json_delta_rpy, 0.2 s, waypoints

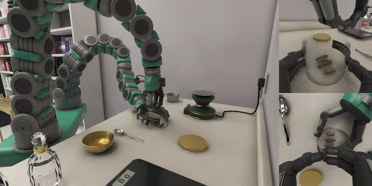R 537 -271 85, 9 13 -99, 55 82 16, 3, tips 0 -13 129, 12 7 130, -12 7 130. L 548 -240 25, 36 -90 -25, -93 -37 0, 85, tips 0 51 146, 12 -51 147, -12 -50 147. Camera 411 -890 317, 10 96 -25, 99 -11 -3

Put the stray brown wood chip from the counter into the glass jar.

{"right": {"position": {"x": 0.1, "y": 5.4, "z": -10.0}, "rotation": {"roll": 0.2, "pitch": -0.1, "yaw": -0.7}, "grip": 0.00, "thumb": {"thumb_x": 0.0, "thumb_y": 2.8, "thumb_z": -1.3}, "index": {"index_x": 0.0, "index_y": -2.5, "index_z": -1.2}, "middle": {"middle_x": 0.0, "middle_y": -2.5, "middle_z": -1.2}}, "left": {"position": {"x": 0.0, "y": 0.1, "z": 0.1}, "rotation": {"roll": -0.1, "pitch": -0.1, "yaw": 0.0}, "grip": 0.56, "thumb": {"thumb_x": 0.0, "thumb_y": -32.9, "thumb_z": -4.9}, "index": {"index_x": 0.0, "index_y": 25.6, "index_z": -1.9}, "middle": {"middle_x": 0.0, "middle_y": 25.7, "middle_z": -1.8}}}
